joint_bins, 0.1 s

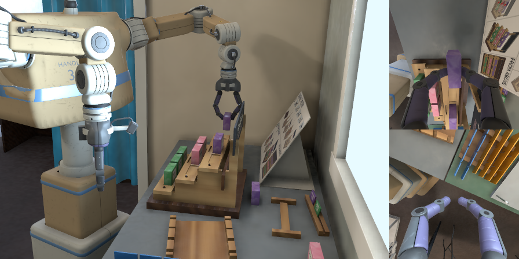R joints 106 40 -105 111 -83 7 -154, 373 -286 235, 3 -4 -100, 69 -72 5, 14, tips 0 -16 146, 0 15 147. L joints 117 65 -122 109 -78 6 -26, 337 439 214, 1 1 -100, 93 37 2, 20, tips 0 19 145, 0 -17 146. Torso joints 592. Base. Camera 983 -922 638, -48 83 -30, 86 51 2

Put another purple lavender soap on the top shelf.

128 128 128 128 128 128 128 29 128 128 128 128 128 128 135 112 126 135 133 136 147 11 128 128 128 128 128 128 128 128 128 128
